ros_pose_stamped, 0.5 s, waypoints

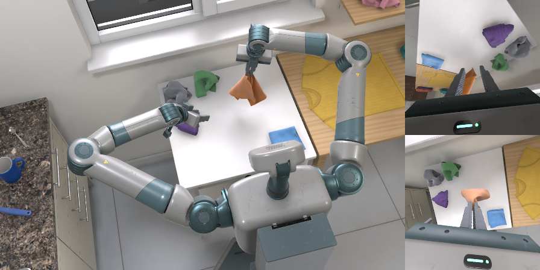R 627 -73 1115, 22 6 -97, -31 -94 -13, 5. L 552 151 1006, 40 -49 -77, 74 68 -5, 45. Base. Camera -485 254 2536, 52 -5 -85, -22 -97 -8
right_pose: {position: {x: 0.6270, y: -0.0730, z: 1.1154}, orientation: {x: -0.979, y: 0.166, z: -0.106, w: 0.049}}
right_gripper: {position: 0.0049}
left_pose: {position: {x: 0.5522, y: 0.1509, z: 1.0063}, orientation: {x: 0.371, y: 0.866, z: -0.157, w: 0.297}}
left_gripper: {position: 0.0447}
base: {forward: 0.0000, left: 0.0000, turn_left: 0.000}

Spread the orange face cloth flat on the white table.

right_pose: {position: {x: 0.6271, y: -0.0494, z: 1.1248}, orientation: {x: -0.942, y: 0.329, z: -0.028, w: 0.056}}
left_pose: {position: {x: 0.5698, y: 0.1340, z: 1.0107}, orientation: {x: 0.403, y: 0.795, z: -0.221, w: 0.396}}
